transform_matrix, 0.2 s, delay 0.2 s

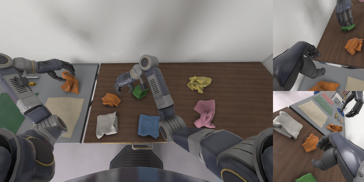R 452 70 923, 1 6 -100, -5 100 6, 42, tips 15 18 124, 21 75 125, 4 76 125, -13 76 122, -27 78 109. L 495 372 1002, 15 -19 -97, -61 75 -25, 40, tips 15 -19 125, 21 -74 126, 4 -75 125, -12 -75 122, -28 -77 109. Base. Head 0 57. Camera 103 2 1471, 54 0 -84, 0 -100 0
right matrix: -0.999 -0.053 0.007 0.452 -0.052 0.997 0.058 0.070 -0.010 0.058 -0.998 0.923; gripper: 0.042; thumb: 0.015 0.018 0.124; index: 0.021 0.075 0.125; middle: 0.004 0.076 0.125; ring: -0.013 0.076 0.122; little: -0.027 0.078 0.109
left matrix: -0.779 -0.609 0.150 0.495 -0.627 0.754 -0.195 0.372 0.006 -0.245 -0.969 1.002; gripper: 0.040; thumb: 0.015 -0.019 0.125; index: 0.021 -0.074 0.126; middle: 0.004 -0.075 0.125; ring: -0.012 -0.075 0.122; little: -0.028 -0.077 0.109
base: 0.000 0.000 0.000
head: -0.001 1.001

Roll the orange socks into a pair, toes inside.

right matrix: -0.987 0.157 0.019 0.443 0.158 0.983 0.096 0.108 -0.004 0.097 -0.995 0.909
left matrix: -0.779 -0.609 0.150 0.495 -0.627 0.754 -0.194 0.372 0.005 -0.245 -0.969 1.002; gripper: 0.039; ring: -0.012 -0.076 0.122; little: -0.028 -0.078 0.109
